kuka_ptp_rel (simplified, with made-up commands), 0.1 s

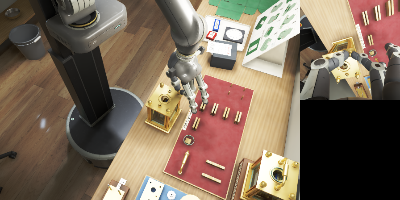R joints 5 25 14 118 -20 44 10, 526 60 171, 1 1 -100, 99 -12 1, 4, tips 0 -15 174, 30 99 174, 0 12 176, -30 98 174. Torso joints 872. Base. Camera 799 -410 885, -38 41 -83, 75 66 -1

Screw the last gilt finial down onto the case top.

PTP_REL {A1 -2.21, A2 -0.36, A3 -2.40, A4 0.38, A5 1.46, A6 -0.61, A7 8.97}
GRIP(0.0)
SET_index({index_x 0.0, index_y 3.7, index_z -2.0})
SET_ring({ring_x 0.0, ring_y 3.2, ring_z -2.1})
